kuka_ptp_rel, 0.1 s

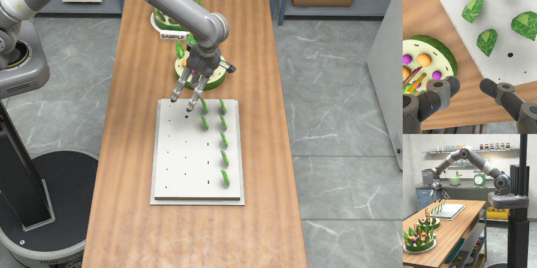R joints 21 44 -15 79 5 80 76, 626 -252 183, 3 28 -96, -80 -56 -19, 25, tips 0 -25 175, 30 125 157, 0 23 178, -30 125 157. Torso joints 867. Base. Camera 182 -1234 1293, 25 55 -80, 92 -40 1

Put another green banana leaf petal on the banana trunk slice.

PTP_REL {A1 -0.10, A2 -0.57, A3 -1.81, A4 2.33, A5 3.51, A6 -3.05, A7 5.32}
